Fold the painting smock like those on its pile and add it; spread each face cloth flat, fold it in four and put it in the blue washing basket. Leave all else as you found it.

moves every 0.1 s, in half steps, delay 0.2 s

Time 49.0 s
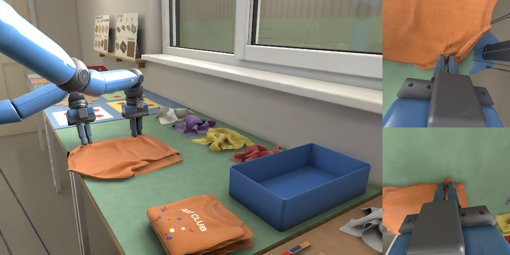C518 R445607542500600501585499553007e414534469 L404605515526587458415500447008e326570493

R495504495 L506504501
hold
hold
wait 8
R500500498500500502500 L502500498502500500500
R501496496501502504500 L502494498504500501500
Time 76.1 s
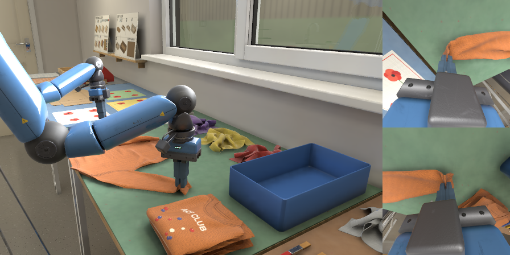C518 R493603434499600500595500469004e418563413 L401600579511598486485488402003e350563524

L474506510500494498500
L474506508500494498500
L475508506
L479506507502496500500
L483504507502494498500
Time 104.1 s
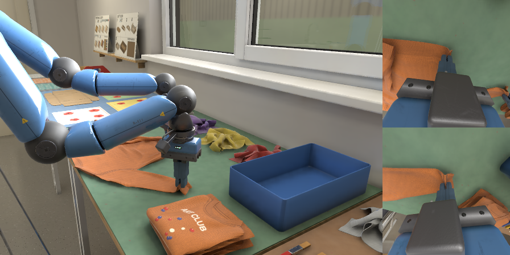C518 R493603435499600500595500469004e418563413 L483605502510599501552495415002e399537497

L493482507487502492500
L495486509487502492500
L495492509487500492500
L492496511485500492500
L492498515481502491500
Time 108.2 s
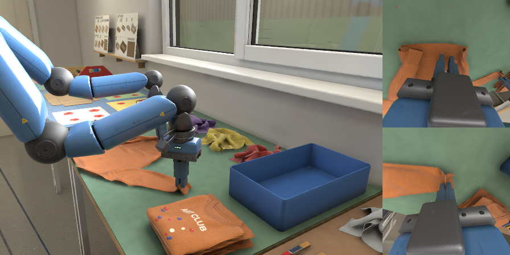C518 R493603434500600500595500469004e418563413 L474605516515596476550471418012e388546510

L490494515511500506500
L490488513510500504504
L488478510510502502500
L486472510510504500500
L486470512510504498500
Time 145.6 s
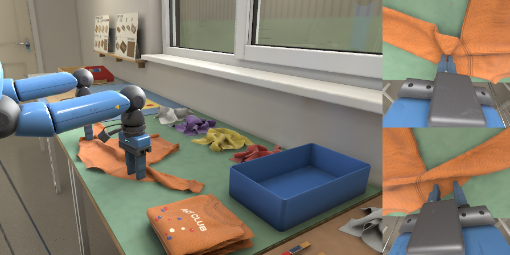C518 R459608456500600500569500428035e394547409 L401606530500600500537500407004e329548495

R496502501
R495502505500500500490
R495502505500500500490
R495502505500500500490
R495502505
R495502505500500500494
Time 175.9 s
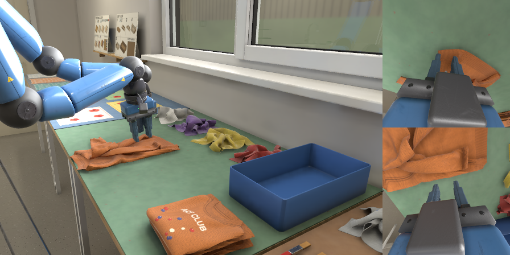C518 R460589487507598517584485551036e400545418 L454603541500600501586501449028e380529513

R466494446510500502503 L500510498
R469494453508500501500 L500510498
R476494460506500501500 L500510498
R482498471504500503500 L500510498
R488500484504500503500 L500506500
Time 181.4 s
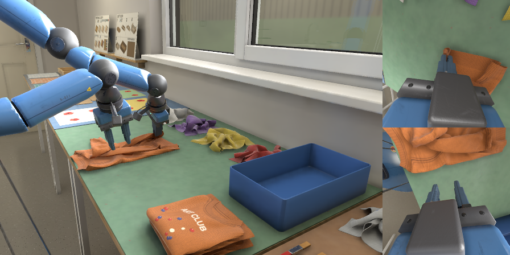C518 R446586465505595531585480549039e381548400 L468602532495589545552541425004e400513500

L496502497e510488498
Le502500498
hold
hold
hold
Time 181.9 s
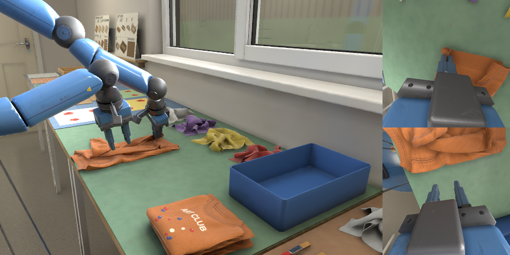C518 R446586465505595531585480549039e381548400 L467603532494588547552542426004e404506500

hold
L500500500502500500510
L500498500502500500508
hold
L498500500
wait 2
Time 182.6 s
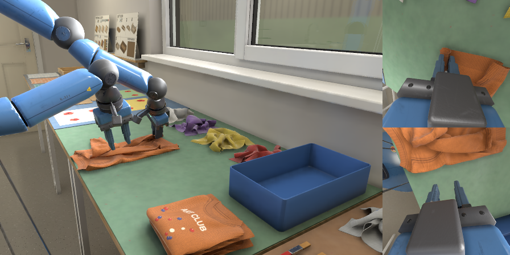C518 R446586465505595531585480549039e381548400 L467603532495588547552543426013e404507499

L502502500498502500500
L504504501496502499500e487516504
L504506501494500497500e473536504
L502506498491502495500e463548504
L503504496489502494500
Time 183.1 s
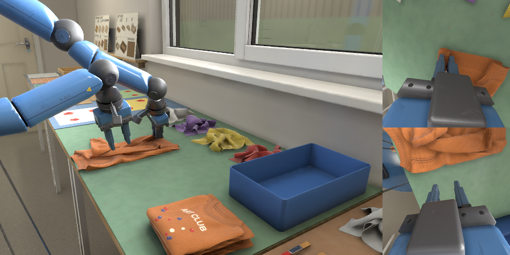C518 R446586465505595531585480549039e381548400 L468604532495589546552541425012e403508500

L503502492489502494500
L506502487487502492500
L508502485485502492500
L511502483483502491500
L513502480481502491500
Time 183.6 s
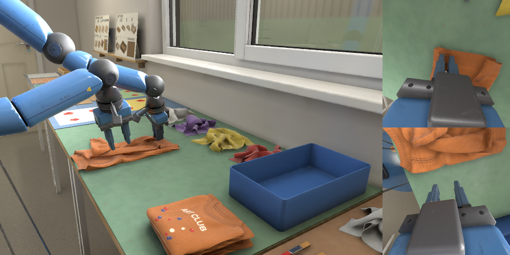C518 R446586465505595531585480549039e381548400 L469605529502594535552529420012e395518501

L514502478483502491500
L514500478483502491500
L512500478483502493500
L511500481485502494500
L510500485487500494500
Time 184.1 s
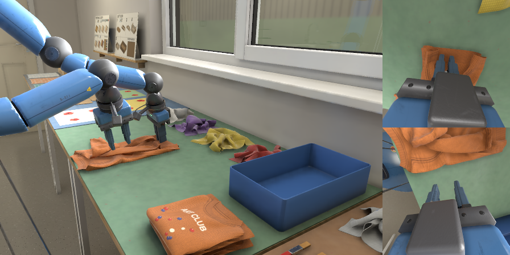C518 R446586465505595531585480549039e381548400 L472605524510598519553511416012e392521502

L508500489491500495500
L504494490492500497503
L499486492494500497500
L495476493496500497505
L489468492496500497500
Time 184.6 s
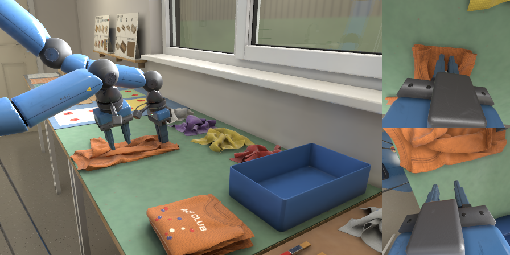C518 R446586465505595531585480549039e381548400 L475604520515599509552500415012e391522503

L487464490498502498505
L485472490498502500500
L483482491
L481494493
L474498496500500502500
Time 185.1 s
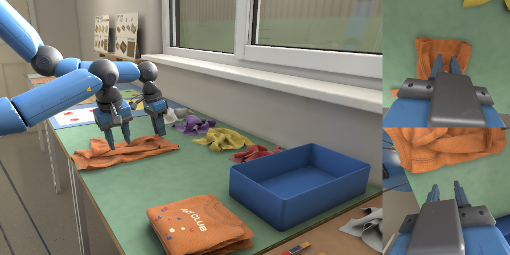C518 R446586465505595531585480549039e381548400 L471596518516598507552497414021e384528502

L466500499
L457500501500502502504
L451500502499502504500
L446500506499502506505
L444502507497502506500
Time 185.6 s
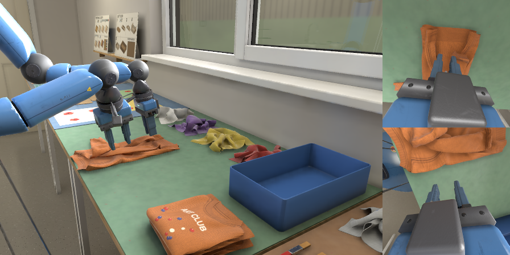C518 R446586465505595531585480549039e381548400 L462596517515599506551498414021e376534501

L440502509497504506506
L436502510499504506500
L434502510499502506500
L433500512499502508500
L435500514497502508500
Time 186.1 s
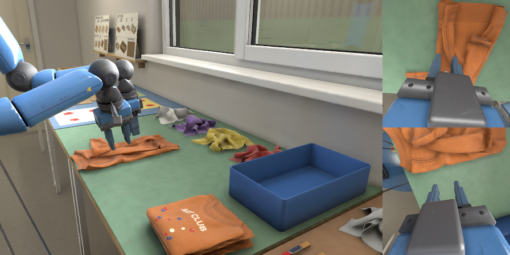C518 R446586465505595531585480549039e381548400 L446596519510599504549499413027e363541501

L437502514497504506500
L437502514499504506504
L440502511499502506500
L444502511499502506505
L448502510499502506500
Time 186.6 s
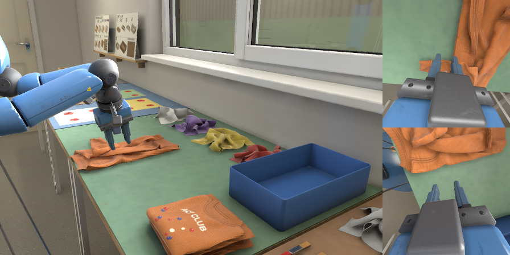C518 R446586465505595531585480549039e381548400 L428597523505600502546500411027e350545500

L454502511499502506507
L460502510
L467502507
L477502504500500502500
L483504503
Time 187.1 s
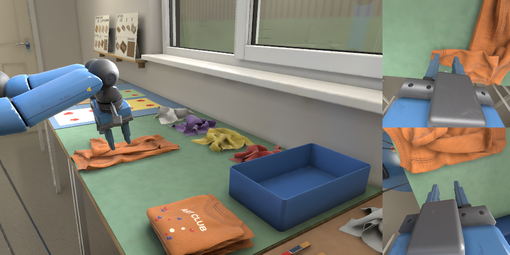C518 R446586465505595531585480549039e381548400 L415597526501600501545501411034e340547499

L488510502
L492516501
L494522501
L494522501
L496518499
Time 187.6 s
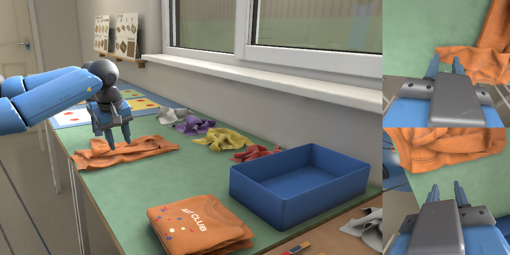C518 R446586465505595531585480549039e381548400 L411600527500600501545501411034e337547498

L498512500
hold
hold
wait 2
L500502500
L500504500
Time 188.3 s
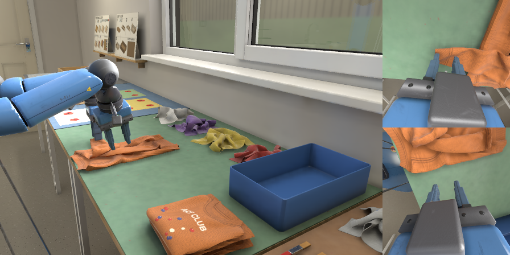C518 R446586465505595531585480549039e381548400 L410604527500600501545501411034e336547497

L498508500
L498510498
L500510498
L500510500
L500508500
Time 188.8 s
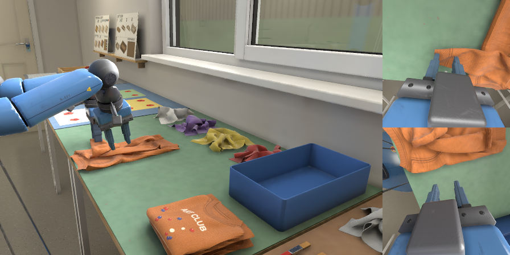C518 R446586465505595531585480549039e381548400 L410606526500600501545501411034e335547497

L498506500
hold
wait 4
L500502498
L500504498
hold
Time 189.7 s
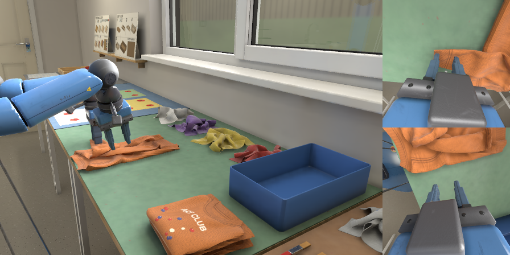C518 R446586465505595531585480549039e381548400 L410607526500600501545501411034e335548497

L500502500500500500493
L502502498
L503502494500500500490
L503504492500500500490
L503504494500500500490
L503504494498500500490
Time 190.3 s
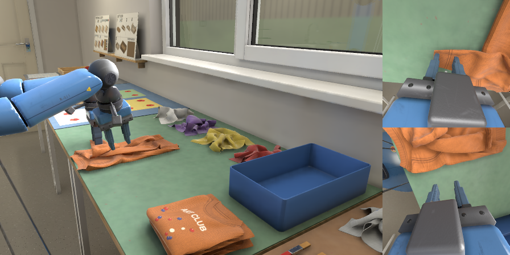C518 R446586465505595531585479549039e381548400 L410608526500600501545501411029e336547497

L503504494498500500490
L503506494
L503506492500500500495
L503506492500500500495
L501504494
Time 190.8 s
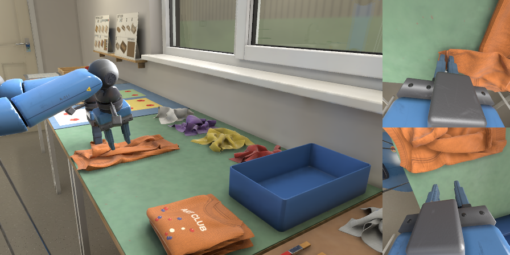C518 R446586465505595531585479549039e381548400 L411608524500600501545500411009e336547497

hold
hold
L500504500500500502490
hold
hold
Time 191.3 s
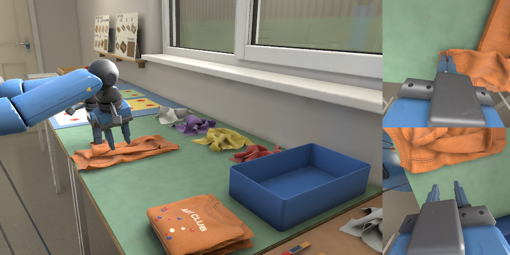C518 R446586465505595531585479549039e381548400 L412608523500600501545501411004e336547497

hold
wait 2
L500498500
L500496500
L502490498500504498500
L504480499500506498500
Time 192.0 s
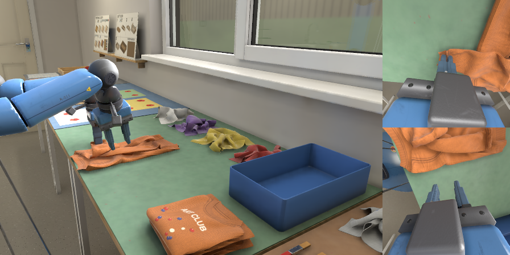C518 R446586465505595531585479549039e381548400 L412608523499600501545501411004e336547497

L507472497501510496500
L513466496503514496500
L515462494505518497500
L519460493505520495500
L521460493503522494500
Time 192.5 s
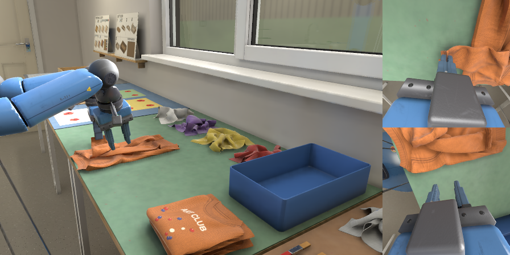C518 R446586465505595531585479549039e381548400 L413602523502600502538501407004e336547497

L521462493503524494500
L522466491503524494500
L522470489503524496500
L524474490505524497500
L528476488505526497500
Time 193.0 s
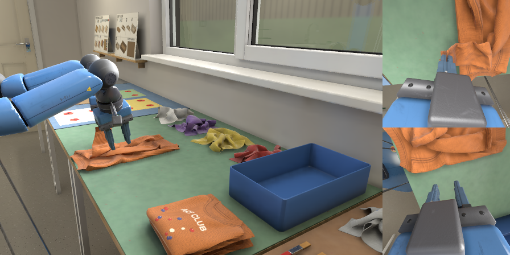C518 R446586465505595531585480549039e381548400 L419591521508600505518503402004e339547497

L529478484504526499500
L531480483506528499500
L535480481506530499500
L537480482506530499500
L535484481506530499500
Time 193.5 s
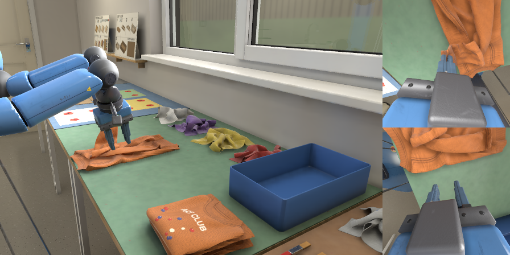C518 R446586465505595531585480549039e381548400 L427585517511599507493508401004e344546498

L535488485506530499500
L532490489504530499500
L531494495504530501500
L529500498504530503500
L528506502502532502500
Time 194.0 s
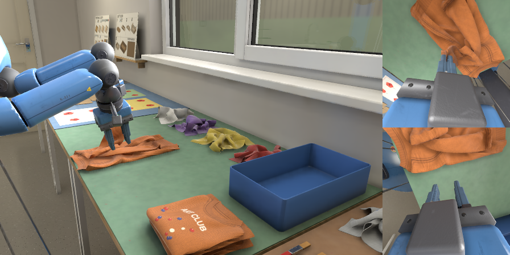C518 R446586465505595531585480549039e381548400 L437581513514599509465513407004e352545497

L530512505501532504500
L532516505501532504500
L529520507501530506500
L527522508501528506500
L523522510501524506500
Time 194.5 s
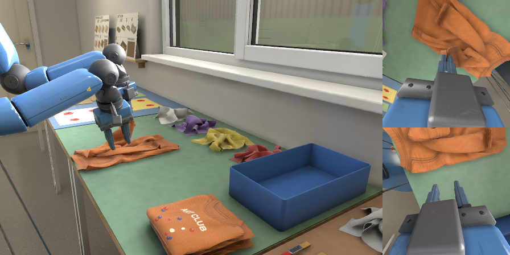C518 R446586465505595531585479549039e381548400 L445583513513599506438513423004e360542499

L519522509501520506500
L517524509501516506500
L517524509499514506500
L515528510497512506500
L513530510497510506500
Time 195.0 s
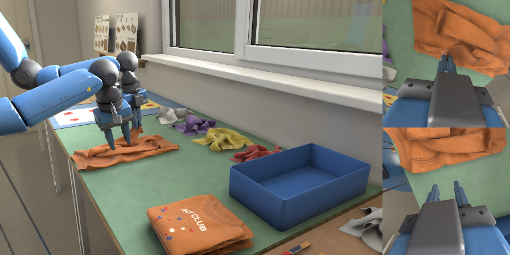C518 R446586465505595531585479549039e381548400 L451590516508600505422509438004e368538500

L513530510497508506500
L511530508497508506500
L509526507497506504500
L507522505497504504500
L507516505497504504500
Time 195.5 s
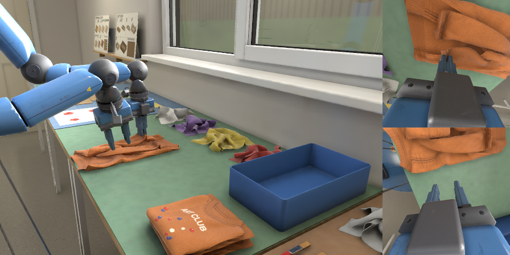C518 R446586465505595531585480549039e381548400 L455598518502600501416502445004e375534503

L504510503498504502500
L502504500
hold
hold
L498500500
